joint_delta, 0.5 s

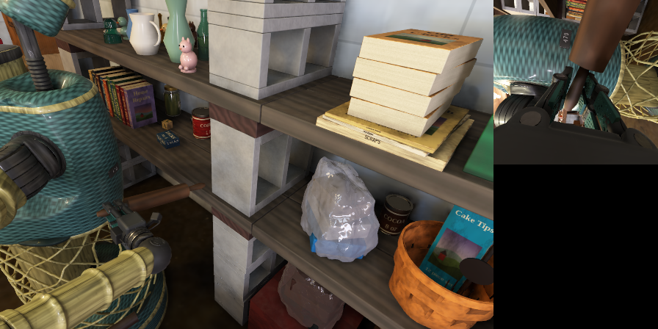R joints 113 69 41 140 -9 -70 -16, 270 -149 115, -77 64 -2, -8 -13 -99, 22. Torso joints 430. Camera 699 -748 701, -6 84 -54, 99 10 5

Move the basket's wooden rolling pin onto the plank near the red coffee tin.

R402330585496585697405478
